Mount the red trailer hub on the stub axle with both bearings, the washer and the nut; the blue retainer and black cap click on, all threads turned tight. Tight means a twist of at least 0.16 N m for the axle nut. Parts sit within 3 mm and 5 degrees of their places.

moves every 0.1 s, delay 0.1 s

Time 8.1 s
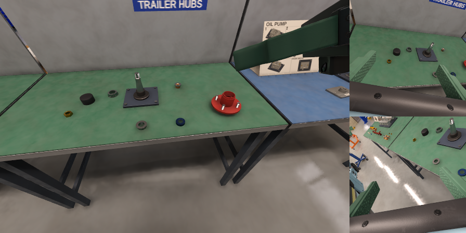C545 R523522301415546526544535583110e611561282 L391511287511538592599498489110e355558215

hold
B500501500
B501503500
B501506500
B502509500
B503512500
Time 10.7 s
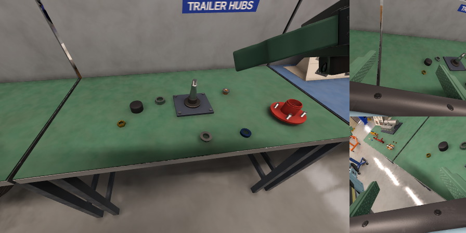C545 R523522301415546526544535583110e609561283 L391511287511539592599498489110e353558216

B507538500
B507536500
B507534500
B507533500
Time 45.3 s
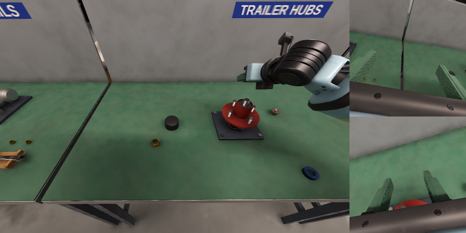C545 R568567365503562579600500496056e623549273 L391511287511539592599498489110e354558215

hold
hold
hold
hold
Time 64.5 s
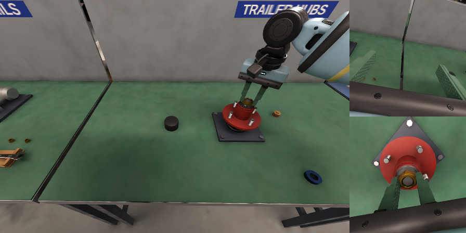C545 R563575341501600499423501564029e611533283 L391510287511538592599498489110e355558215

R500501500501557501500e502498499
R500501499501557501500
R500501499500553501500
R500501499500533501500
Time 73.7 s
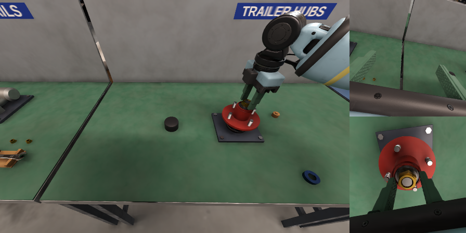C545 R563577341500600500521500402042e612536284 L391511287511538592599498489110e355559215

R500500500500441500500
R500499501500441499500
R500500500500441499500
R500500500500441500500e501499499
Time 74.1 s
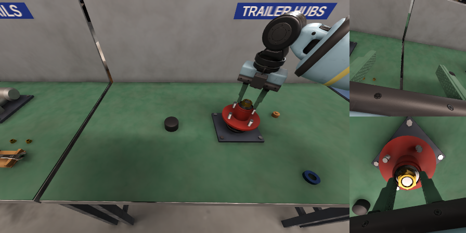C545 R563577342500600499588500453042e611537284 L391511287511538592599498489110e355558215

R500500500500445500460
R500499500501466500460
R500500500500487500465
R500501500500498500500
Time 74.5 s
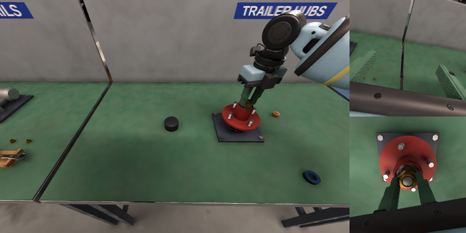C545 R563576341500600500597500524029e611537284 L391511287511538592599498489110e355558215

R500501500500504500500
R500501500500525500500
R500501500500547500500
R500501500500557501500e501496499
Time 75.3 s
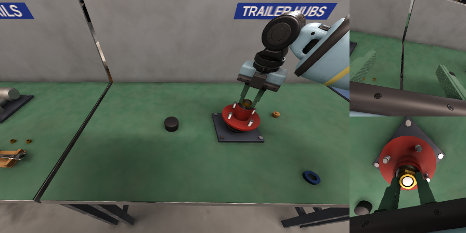C545 R563577342500600500574500432029e611536284 L391511287511538592599498489110e355559215

R501501500500559501500
R501501500500559501500
R501501500500559501500e501500500
R501501499500559501500
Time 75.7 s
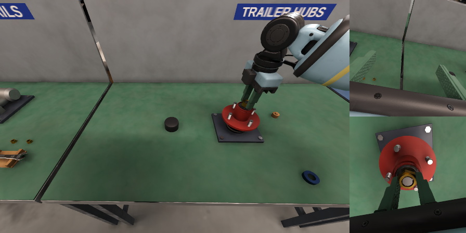C545 R563577342501600500496500400029e611536284 L391512287511538592599498489110e355559215

R501501499500559501500
R501501499500559501500e501497499
R501501499500559501500
R501501499500559501500
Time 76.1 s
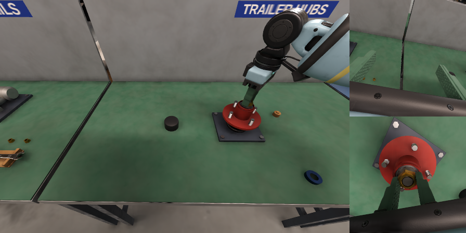C545 R563576341500600500421500439029e611534283 L391510287511538592599498489110e355557215

R500501499500559501500e501497499
R500501499499559501500
R500501499499559501500
R500501499500559501500
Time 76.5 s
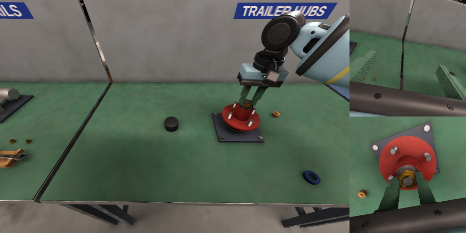C545 R563577342501600500402501522029e611534283 L391511287511538592599498489110e355558215

R500501499500559501500e502497498
R500501499500559501500
R500501499500559501500
R500501499500559501500
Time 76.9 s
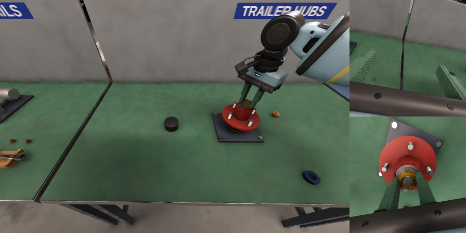C545 R563577342501600500445501583029e611533283 L391511287511538592599498489110e355558215

R499501499501554501500e502497499
R499501499501534501500
R499501499500513501500
hold
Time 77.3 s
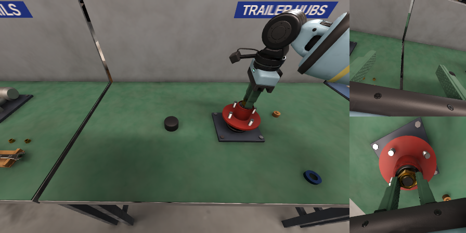C545 R563576341501600500524500597029e611532283 L391510287511539592599498489110e355558215

hold
R500500499500499501513
hold
hold
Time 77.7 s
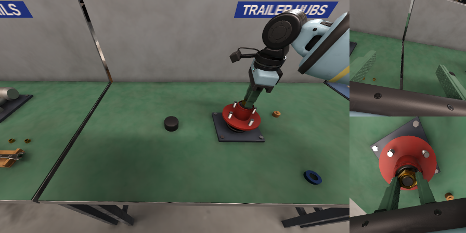C545 R563576341500600499527500596031e612532283 L391510287511538592599498489110e355557215

hold
R500500501500496500500
R500500501500476500500
R499500500500454500500
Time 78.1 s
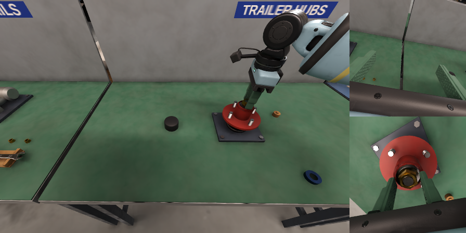C545 R563576341500600499524501597042e612532283 L391510287511538592599498489110e355557215

R500500500501443500500e500500500
R500501500501441499500
R500500500500441499500
R500502499499441499500
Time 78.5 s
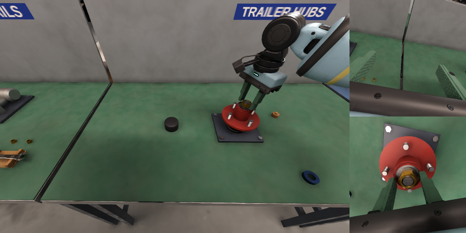C545 R563577342500600500461500592042e612534283 L391511287511538592599498489110e355559215

R500499500500441500500e500499500
R500500500500441500500
R500499500500441500500
R500500500500441500500
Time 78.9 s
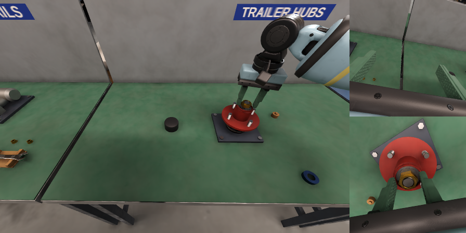C545 R563578342500600500402500518042e612535284 L391512287511538592599498489110e355559215

R500500501501442500500e500502501
R500501500501442499500
R500500499500441499500e500500500
R500498500500441499500
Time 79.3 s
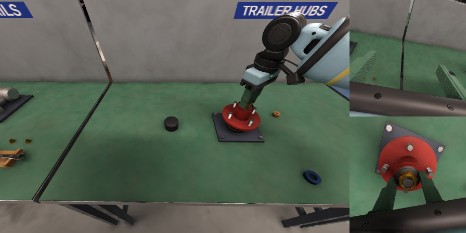C545 R563577341500600500423500437042e612535283 L391511287511539592599498489110e355558215

R500500500500441499500
R500501500500441500500e500500500
R500500500500441500500
R500500500500442500500
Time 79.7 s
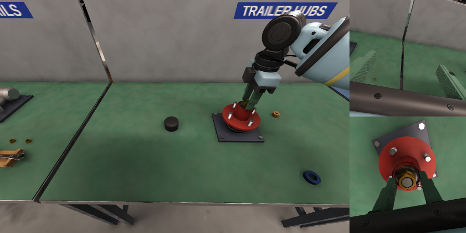C545 R563577341500600500488500401042e612536284 L391511287511538592599498489110e355558215

R500501500500441499500
R500500501501441500500e500499500
R500500500501441500500
R500500500501441500500
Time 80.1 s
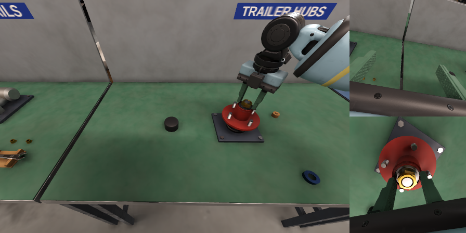C545 R563577342500600499576500435042e611537284 L391511287511538592599498489110e355559215

R500501500500441499500
R500500500500446499460e499498501
R500500500500465500460
R500499500500487500460
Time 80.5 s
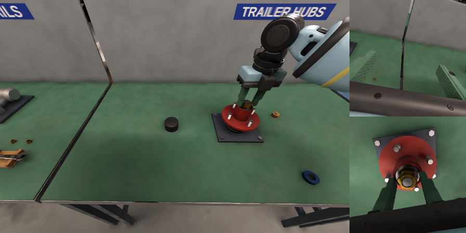C545 R563578342500600500600500505042e611537284 L391512287511539592599498489110e355559215

hold
R500499500500504500500
R500499500500525500500
R500499500500547500500
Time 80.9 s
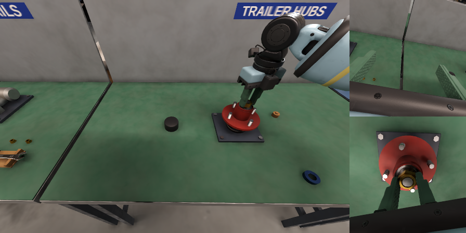C545 R563577341500600499597500524029e611537284 L391511287511538592599498489110e355558215

R500499500500557500500
R500499500500559501500e501496499
R500499500500559501500
R501499500500559501500
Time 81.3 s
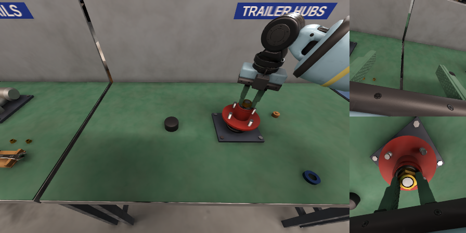C545 R563577341500600500586500450029e611537284 L391511287511539592599498489110e355558215

R501499500500558501500
R501499500500559501500e501497499
R501499500500559501500
R501499500500559501500
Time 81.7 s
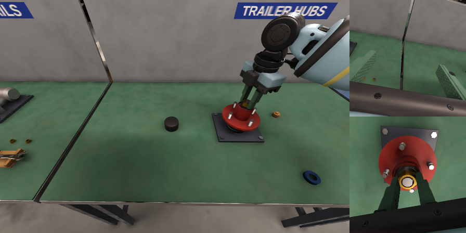C545 R563577341500600500517500402029e612536284 L391511287511538592599498489110e355558215

R501499499500559500500e501498499
R501499499500559500500
R501499499500559501500
R501499499500559501500e501496499
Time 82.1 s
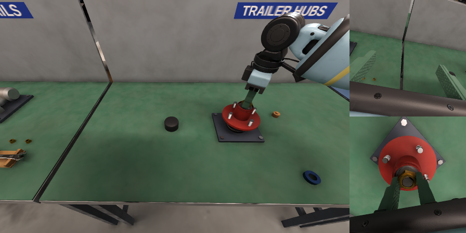C545 R563577342500600500436500424029e612535283 L391511287511539592599498489110e355558215

R501499499500559501500
R500499499500559501500
R500499499500559501500
R500499499500559501500e501498499
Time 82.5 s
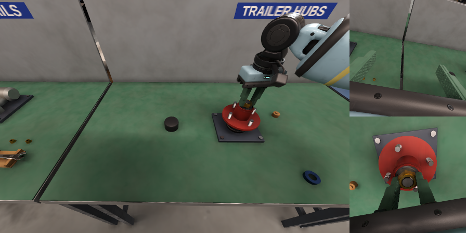C545 R563577342500600500400500500029e612535283 L391511287511538592599498489110e355558215

R500499499500559501500
R500499499500558501500e501497499
R500499499500559502500
R500499499500559502500e502496498
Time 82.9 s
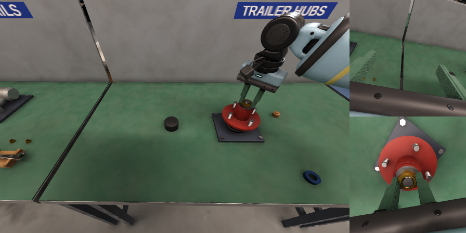C545 R563577341501600500436501576029e611534283 L391511287511539592599498489110e355558215

R499499499500559501500
R499499499500555501500
R499499499500535501500
hold
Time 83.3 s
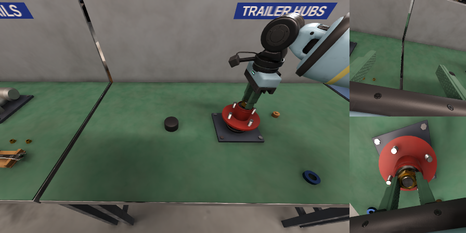C545 R563577342500600499515501599029e612533283 L391511287511539592599498489110e355558215

hold
hold
R499499500500500500513
hold
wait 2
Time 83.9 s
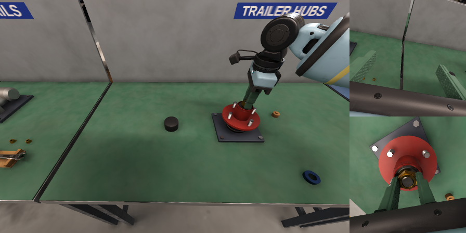C545 R563577342501600499527501596029e611533283 L391511287511538592599498489110e355558215

hold
hold
R501500500500487500500
R501500500500464500500e501498499
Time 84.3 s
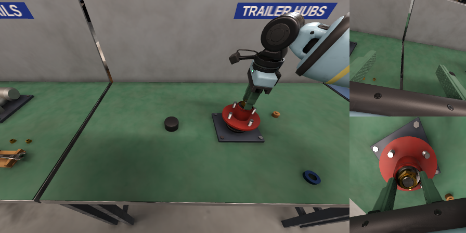C545 R563577342500600499526500596042e611533283 L391511287511538592599498489110e355558215

R500500499500447500500
R500500500500442500500
R500501500500441500500
R500500500500441500500e501501499
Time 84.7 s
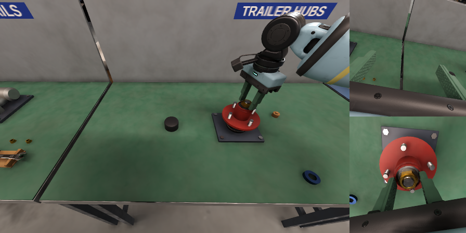C545 R563577341500600499461501592042e612534283 L391511287511538592599498489110e355558215

R500500500501441500500
R500500500501442499500
R500501500500441499500e499501501
R500500500500441499500
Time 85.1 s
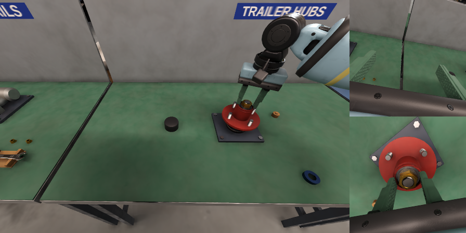C545 R563577342500600500404500529042e612535283 L391511287511538592599498489110e355559215

R500499500500441500500
R500500500500441500500e501501499
R500500500500441499500
R500500500500442499500
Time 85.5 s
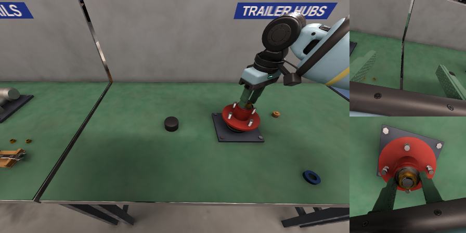C545 R563577341500600500416499445042e612535283 L391511287511538592599498489110e355558215

R500500500500441500500e500500500
R500500500500441500500
R500500500501441500500
R500501500500442499500
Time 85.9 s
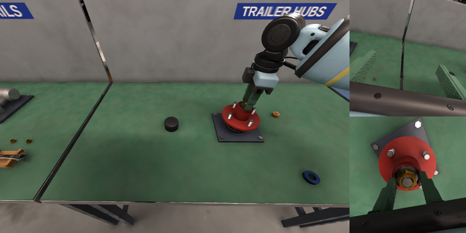C545 R563577342500600500488499401042e612536284 L391511287511538592599498489110e355559215

R500500500500442499500e500501500
R500499500501441500500
R500499500501441500500e501500499
R500500500500441499500
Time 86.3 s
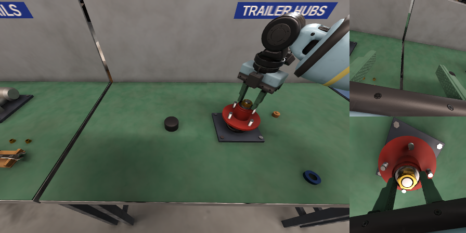C545 R563577341500600500568500427042e612536284 L391511287511539592599498489110e355558215

R500501501500441499500
R500501500500441500500e501500499
R500499500500454500460
R500499500500478500460
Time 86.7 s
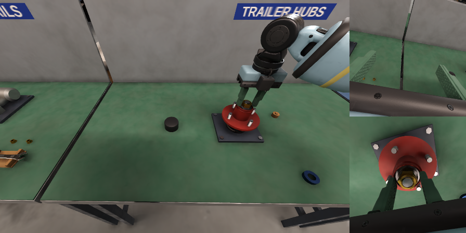C545 R563578342500600500600500506042e611538284 L391512287511538592599498489110e355559215

R500501500500494500462
hold
R500501500500513500500
R500501500500537500500
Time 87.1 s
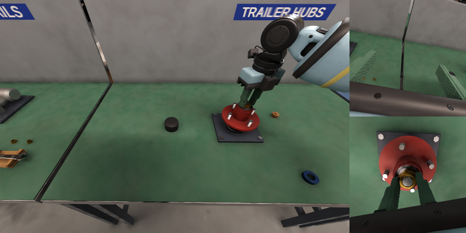C545 R563578342500600500597500526029e611538284 L391512287511538592599498489110e355559215

R500501500500553500500e501498499
R500501500500558501500
R500501500500559501500
R500501500500559501500e502499498
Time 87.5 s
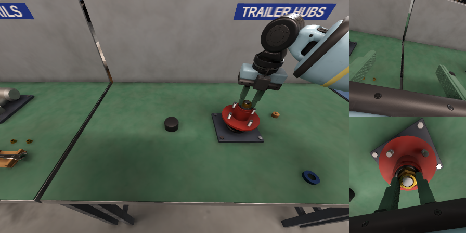C545 R563578342500600500595500470029e611537284 L391512287511539592599498489110e355559215

R501501500500559501500
R501501500500559501500
R501501500500559501500e501500500
R501501500500559501500
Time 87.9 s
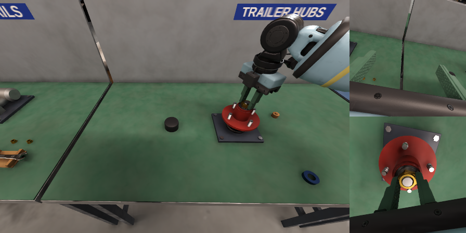C545 R563578342500600500528500404029e612537284 L391512287511538592599498489110e355559215

R501501499500559501500
R501501499500559501500e501496499
R501501499500559501500
R501501499500559501500
